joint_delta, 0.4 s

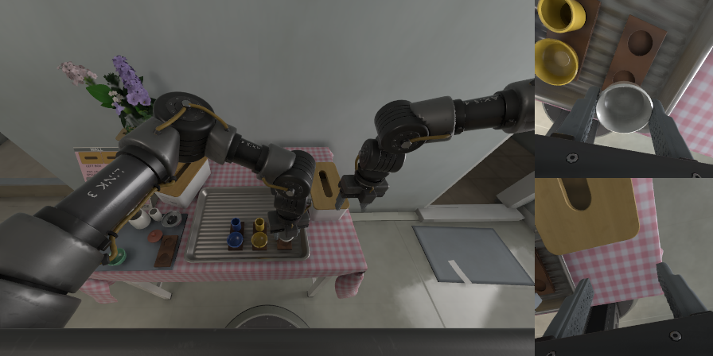R joints 107 35 -122 120 -64 1 -11, 451 -257 162, 0 0 -100, 4 -100 0, 68. L joints 90 -12 -112 96 -68 -3 27, 394 -59 81, 0 0 -100, 17 -98 0, 52. Torso joints 734. Base. Head 0 50. Camera 127 0 677, 64 0 -77, 0 -100 0

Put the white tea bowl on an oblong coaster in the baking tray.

L476497482479512484483490 B500500500 E500500
